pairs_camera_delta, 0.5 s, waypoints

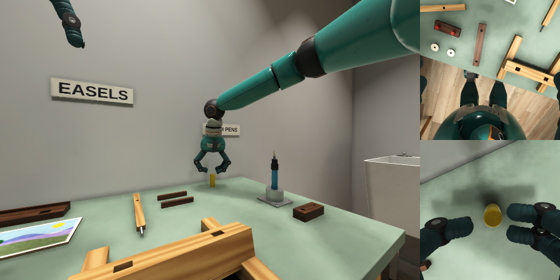R 6 123 578, -4 96 29, 99 -1 15, 29, tips 0 -24 129, 12 23 131, -12 23 131. L -239 -145 156, 0 100 1, 69 0 73, 126, tips 0 75 145, 12 -74 147, -12 -74 147. Base. Camera 182, 0 -100 -1

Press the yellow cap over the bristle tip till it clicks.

R: position x=+2 y=+34 z=+1 grip=+1 thumb thumb_x=+0 thumb_y=+0 thumb_z=+0 index index_x=+0 index_y=+0 index_z=+0 middle middle_x=+0 middle_y=+0 middle_z=+0 | L: position x=+0 y=+0 z=+0 | base forward=+0 left=+0 turn_left=+0.0
